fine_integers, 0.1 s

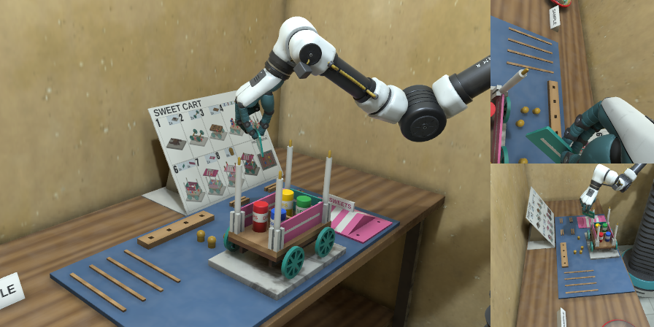R 527 -471 284, -19 -19 -96, 97 -18 -16, 0, tips 15 40 124, 23 54 125, 6 54 125, -10 42 56, -22 41 51. Base. Camera 928 579 617, -32 -88 -34, -95 32 3
52704,-47057,28353,23566,20025,-4251,0,1486,3987,12364,2326,5408,12519,563,5363,12469,-991,4201,5612,-2171,4140,5068,0,0,0

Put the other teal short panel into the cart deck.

56567,-43545,30656,22171,21559,-4491,0,1613,5473,11775,2168,4630,12222,529,4603,12098,-1040,4151,5674,-2100,4057,5133,4,2,1
